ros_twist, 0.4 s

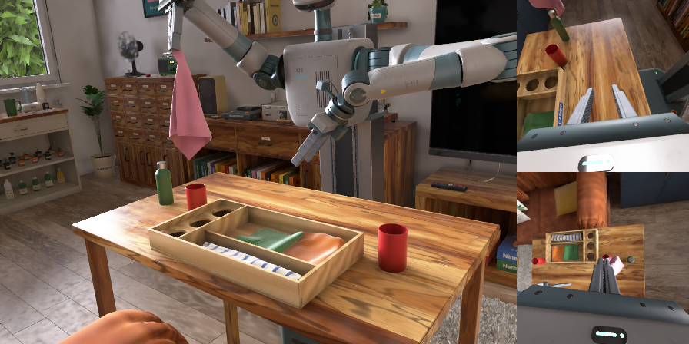R 628 -159 472, 35 17 -92, -15 -96 -24, 2. L 458 133 150, 0 -65 -76, -100 0 0, 45. Base. Camera 1425 802 460, -73 -63 -28, -64 77 -6

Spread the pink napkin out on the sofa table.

right_twist: {linear: {x: -0.086, y: 0.005, z: -0.005}, angular: {x: 0.18, y: 0.27, z: -0.51}}
right_gripper: {position: 0.003}
left_twist: {linear: {x: 0.012, y: -0.030, z: 0.013}, angular: {x: -0.28, y: -0.01, z: -0.01}}
left_gripper: {position: 0.045}
cmd_vel: {linear: {x: 0.000, y: 0.000}, angular: {z: 0.000}}
